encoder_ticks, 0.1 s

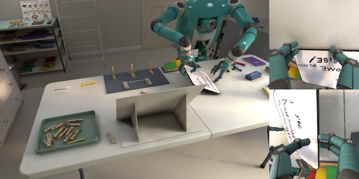R joints 77 62 -60 78 -86 76 -58, 571 -265 829, 2 25 -97, -5 -97 -25, 19, tips 0 -18 129, 12 18 131, -12 18 131. L joints 89 21 -72 50 -78 73 28, 531 -53 764, -23 -36 -91, 95 -27 -14, 87, tips 0 53 145, 12 -52 147, -12 -52 147. Torso joints 440. Base. Camera 1624 -708 1451, -82 5 -57, 8 100 -3
2926,2758,1370,2932,1069,2913,1393,19,0,-18,129,12,18,131,-12,18,131,3060,2283,1226,2622,1155,2874,2364,87,0,53,145,12,-52,147,-12,-52,147,440,0,0,2048

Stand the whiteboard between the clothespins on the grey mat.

2976,2749,1365,2962,1060,2956,1453,14,0,-18,130,12,14,130,-12,13,129,3060,2278,1227,2616,1158,2876,2354,90,0,55,145,12,-52,147,-12,-52,147,440,0,0,2048
